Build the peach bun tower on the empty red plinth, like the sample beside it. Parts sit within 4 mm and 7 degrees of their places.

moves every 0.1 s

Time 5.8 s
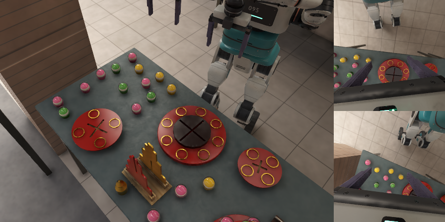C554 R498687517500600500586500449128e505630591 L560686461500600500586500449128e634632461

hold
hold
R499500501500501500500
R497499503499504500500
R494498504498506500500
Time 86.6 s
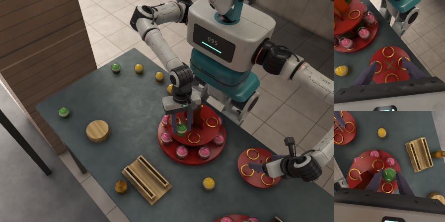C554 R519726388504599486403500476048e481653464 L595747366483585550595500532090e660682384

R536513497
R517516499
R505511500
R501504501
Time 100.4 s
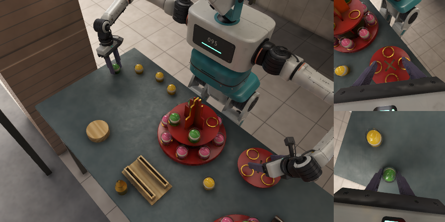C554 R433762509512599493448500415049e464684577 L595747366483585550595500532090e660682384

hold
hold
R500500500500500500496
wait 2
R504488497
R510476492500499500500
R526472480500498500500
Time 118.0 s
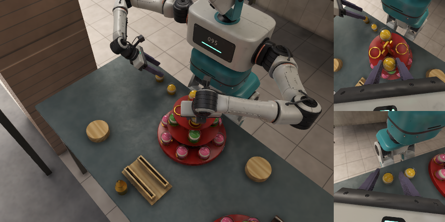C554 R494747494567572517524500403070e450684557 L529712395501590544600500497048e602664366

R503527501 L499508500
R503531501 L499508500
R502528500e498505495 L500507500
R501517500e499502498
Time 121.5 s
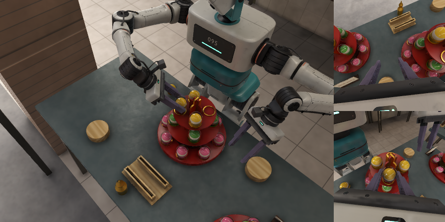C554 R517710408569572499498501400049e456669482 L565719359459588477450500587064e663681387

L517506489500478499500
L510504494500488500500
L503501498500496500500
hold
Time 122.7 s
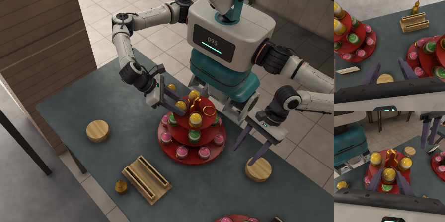C554 R517715408570572499498500400049e456672483 L568720357464588471438500578064e664681388

hold
R500500500
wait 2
R497486500500501500500 L485503498499501501500
R491472502500501501500e500483505 L468506495499501502506
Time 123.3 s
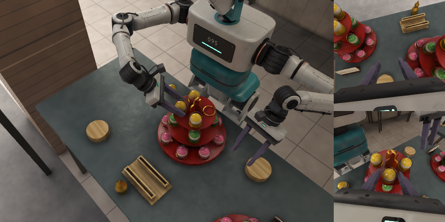C554 R517712408570572499498500400064e456671483 L566720357463588470438500578064e663681387

R480470510500501502500e496480512 L453508493498502502500
R472475519500500502506 L443509493497503503500
R475489533500498502500 L438509493497503504500e453481472
R483504544500496502500 L437509492497503504500
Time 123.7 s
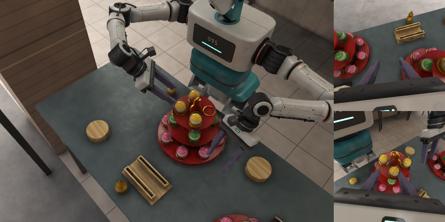C554 R507702417567574498498500400068e452665492 L542724354458586469441500581070e645673374

R493522550500494502500 L437509491497503505500
R500535550500493502500 L437510492497503505500
R503541549501493503500e488515536 L437509491497502504500
R504543548501493503500e491513533 L437509491497502504500e446499491
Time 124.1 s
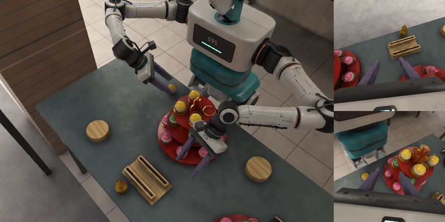C554 R506716439564577504507500400070e445671509 L514729350453582468444500583070e621670366

R505543547500493503500e493514532 L438509492497503505500e448500496
R505543546500493503500e495516532 L438509492497503505500
R505543546500493504500e497515530 L437509491497503505500
R505541545500493504500e499513528 L437509491497503505500
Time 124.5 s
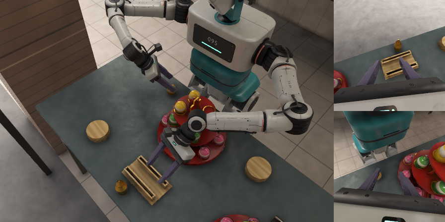C554 R508735460559580510517500402070e443677524 L486733347446578467448500585070e597671366

R504534537500494503500 L438509491497503505500
R503526527500496502500 L440509492497503505500
R501514515 L449507493497502504500
L462505494498501503500
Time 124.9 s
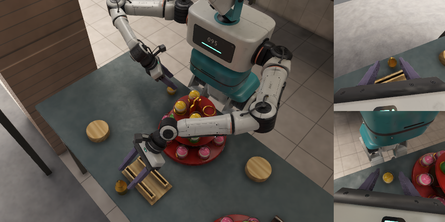C554 R510747473556582513523500403070e443682532 L460737344441574467451500587070e575677372

L480502496499501502500
L494500498
hold
R500500500
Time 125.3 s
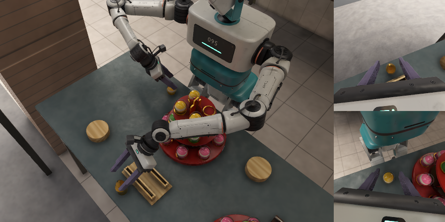C554 R510747473556582514523500403070e443682532 L455738343439572467452500588070e570679374

R500503500
R500514500
R500526499
R500531499
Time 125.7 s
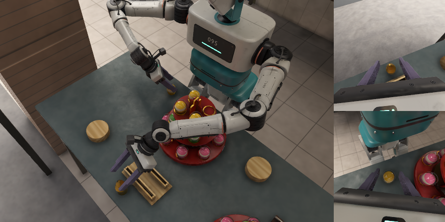C554 R510753473556582514523500403070e443684531 L455738343439572467452500588070e570679374

R500529500e500508496
R500517500e500503497
R500505500
hold
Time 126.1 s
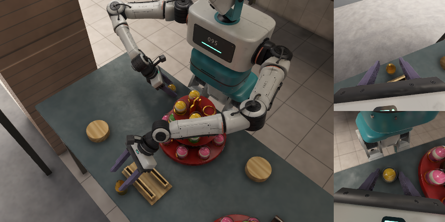C554 R510761473556582514524500403070e443687530 L455738343439572467452500588070e570679374

R500500500500499501476
R500500500
R500500500500500500500
hold
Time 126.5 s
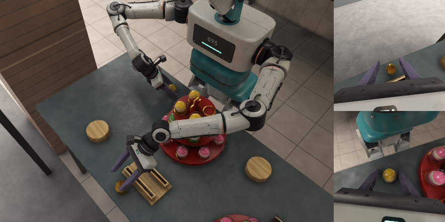C554 R510761473555582514524500403070e443687530 L455738343439572467452500588070e570679374

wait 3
R500500500500500500497
hold
hold
R502486498
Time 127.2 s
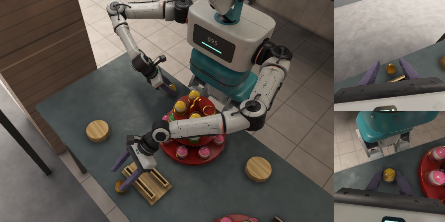C554 R510760473556582514524500403049e443687530 L455738343439572467452500588070e570679374

R507471495500501500500
R519463487499502501500
R531460479499503501500
R536459474500504501500
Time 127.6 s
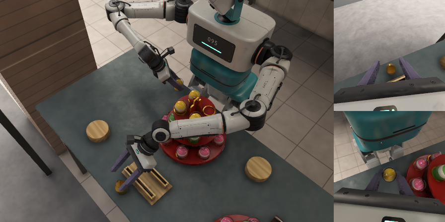C554 R520743465555583511520500402049e443681523 L455738343439572467452500588070e570679374

R536459473500504501500e505476458
R537459473500504501500e509471457
R537460472500504501500
R536461470500504501500
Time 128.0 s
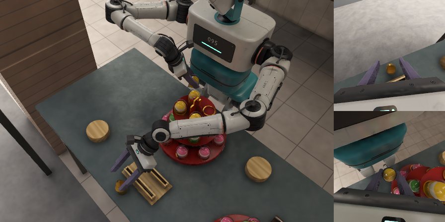C554 R534728455553584509515501401049e447669503 L455738343439572467452500588070e570679374

R534462466499504500500
R528466459499505499500
R521471452500505499500e524481466
R512478445500506498500
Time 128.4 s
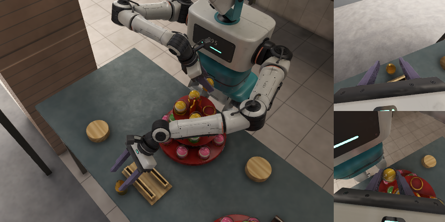C554 R548711433553585505508501400049e457659485 L455738343439572467452500588070e570679374

R505485442499507497500
R498491443499506497500
R494497449499505497500 L500500500
R495507466499504498500
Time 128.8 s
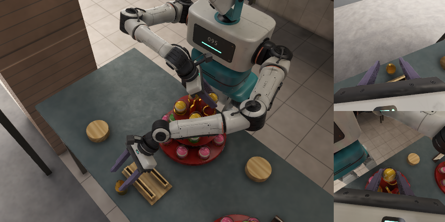C554 R547708410557582500499501400049e466660473 L455738343439572467452500588070e570679374

R496514483
R497510494
hold
R499501500
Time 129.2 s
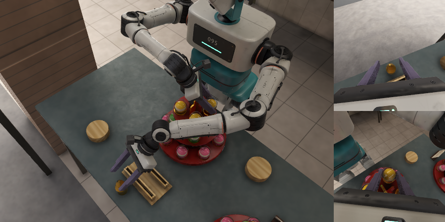C554 R546711407557582499498500400049e467663471 L455738343439572467452500588070e570679374

hold
hold
hold
R500504501 L499512499
R500509501500501499500 L499525499
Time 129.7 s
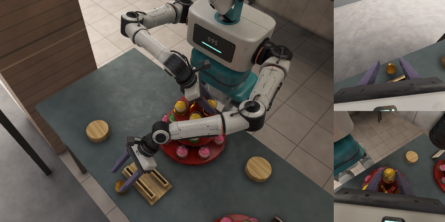C554 R546712408557582499498500400049e467663471 L455742343439572467452500588070e570680374

R500510500 L498537498
R500507500 L497542498500500501500
R500504500 L498538499
L499527499
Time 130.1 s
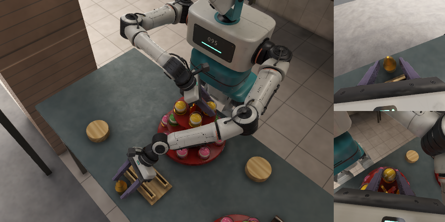C554 R546715408558582499497500400049e466665471 L454757342439572467452500588070e567689376

L499514500
hold
hold
R500500500500500500516 L500499499500500500464
hold
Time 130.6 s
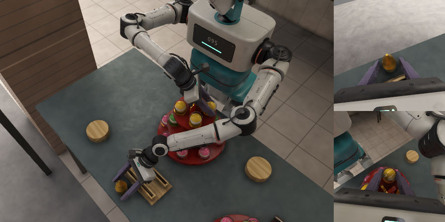C554 R546715408558582498497500400049e466665471 L454760342439572467452500588070e566692377

L500500500
hold
hold
hold
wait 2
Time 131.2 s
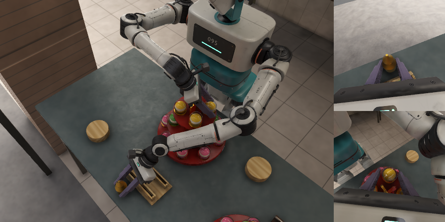C554 R546715408558582498497500400065e466665471 L454760342439572467452500588045e566692377

R497485499500501500500 L503485502500500499500
R491469499500504500500 L508470506502499497500
R477463500500512500500e488478522 L519461515505498492500e511467492
R463465502500520499500e479478535 L530461525507498488500
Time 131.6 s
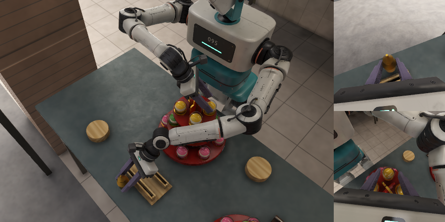C554 R541704407557582493488500401065e464659476 L458749345443576468451500587045e570683374

R454473508500525499500e473483547 L536460530508496487500
R452482515500526499500e473487554 L538461532508493488500
R452492522500526500500 L538461533506490490500
R453500527501526501500 L538462533505487492500
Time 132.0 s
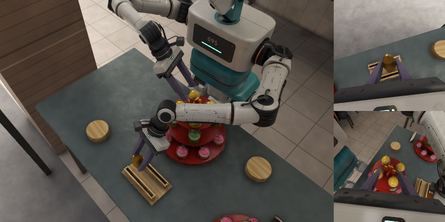C554 R520696414551581471450500413065e452653500 L475732358460587472442500582045e577668372

R454506531502526502500 L538463534504485495500
R454511532502526502500 L538463533503484496500
R455513533502526502500e496503559 L537463534502484498500
R455514533502526501500e500505556 L536464534501483500500e511470508
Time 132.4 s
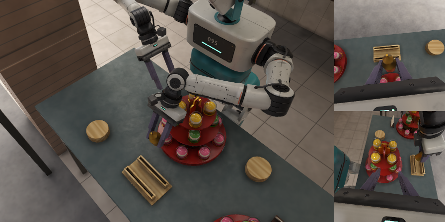C554 R500700428534583455420500440065e448654527 L491715373471590467425500566045e583656373

R456514534502526501500 L537466534498481501500
R455515535503526501500 L537467533496480501500
R455515536503526501500 L537469533494480502500
R455514536503526501500 L538472533492479503500
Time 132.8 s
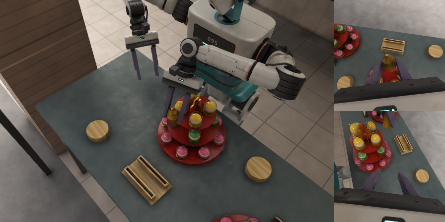C554 R482706442516584448404500472065e450661551 L506702386478588457411500545045e586643378

R455514536503526501500 L539473533490479503500e496461530
R455514537504526501500 L539475531488479503500e498450544
R455514538504526500500 L535481527487480502500e498451552
R456514538503525500500 L529489522489483501500e496461551
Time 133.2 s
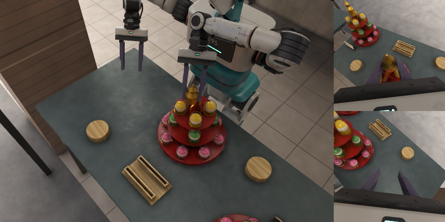C554 R463712458494586449401500512065e456672567 L523691400489577438401499516045e585623396

R455514537503526500500 L517502513493489500500e494479532
R457514537503525500500 L507513505
R464512531502521500500 L502511501500499500500
R473509524502516500500
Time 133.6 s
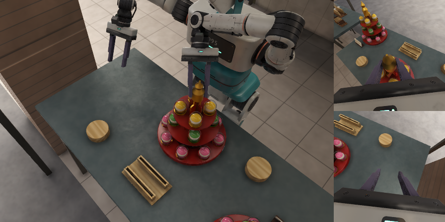C554 R442719476476587458414501551065e463682576 L530693404498572430400500502045e583618404

R485505514502509500500
R495501504501503500500
hold
hold
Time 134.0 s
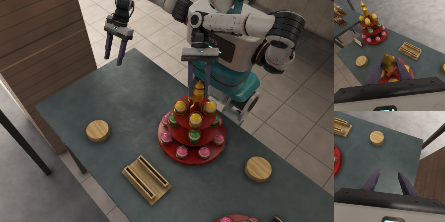C554 R438720480473588462418500558065e464683577 L530693404498572430400499502045e583618404

L499502500
L499504501500500499500
L499509501
L499514500
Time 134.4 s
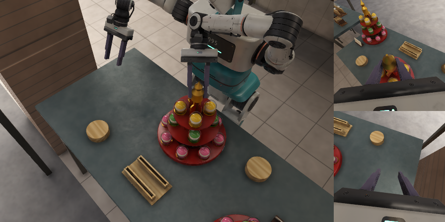C554 R438720480473588462418500558065e463682577 L529695405499572430400500502045e581619404

L500517500
L500516500
L500510500
hold
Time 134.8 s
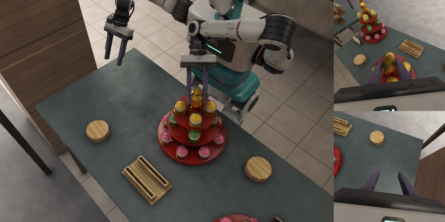C554 R438720480473588462418500558065e463682577 L529701405499571430400500502045e578621404

hold
L500501500500500500521
hold
hold
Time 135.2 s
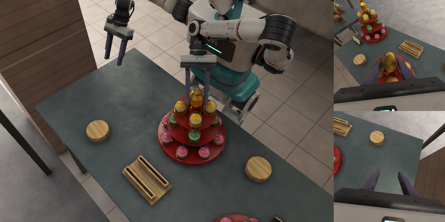C554 R438720480473588462418500558065e463682577 L529701405498571430400500502065e578621404

L500501500
hold
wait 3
L500482499502500500500
L500464498504501500524
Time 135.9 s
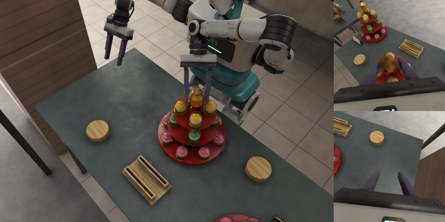C554 R438720480473588462418500558065e463682577 L529698404498572431400500502066e580620403

L506452494509501500500
L514447492514501499500
L528451494518500499500
L539458498520499499500
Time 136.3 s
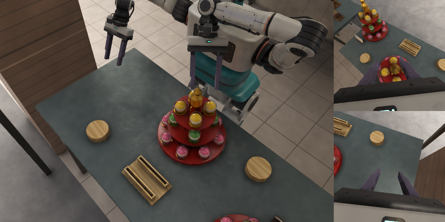C554 R438720480473588462418500558065e463683577 L534679402498583444400500504072e599620395

L539468500517499499500
L532477501513499499500
L517488501507499499500
L505497501
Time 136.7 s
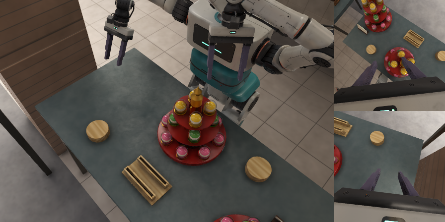C554 R438720480473588462418500558065e463683577 L549666402499594466400500503090e612624390

L500500501
L500500500500500500500
hold
hold
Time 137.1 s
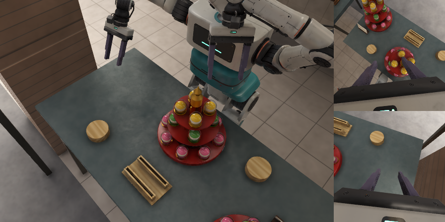C554 R438720480473588462418500558065e463682577 L549666402499594466400500503090e613624390

hold
hold
hold
hold
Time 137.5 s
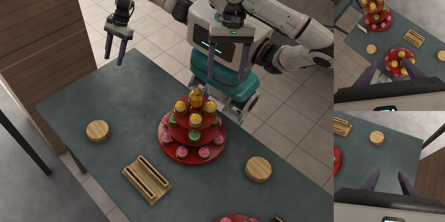C554 R438720480473588462418500558065e463682577 L549666402499594466400500503090e613624390

hold
hold
hold
hold
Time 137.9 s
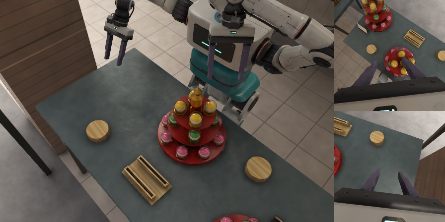C554 R438720480473588462418500558065e463682577 L549666402499594466400500503090e613624390

done
